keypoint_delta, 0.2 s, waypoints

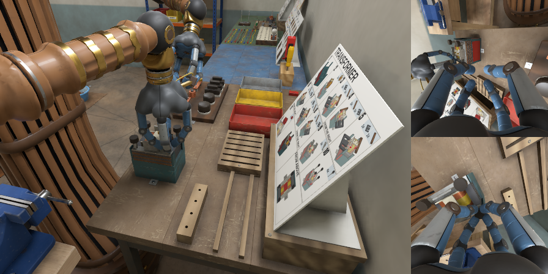R -105 396 535, 0 100 0, 7 0 -100, 16, tips 0 -17 178, 17 -3 178, 4 18 178, -18 4 178. L -86 337 818, -17 71 -68, -56 50 66, 35, tips 0 28 179, 27 0 179, 0 -28 179, -28 0 178. Base. Camera 542, 0 58 82, 100 0 0

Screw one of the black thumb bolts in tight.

R499499500502500486499500515t502518489i474513482m490473481r527486481 L500500500497502503502497497t500500500i501500500m500500500r500500500
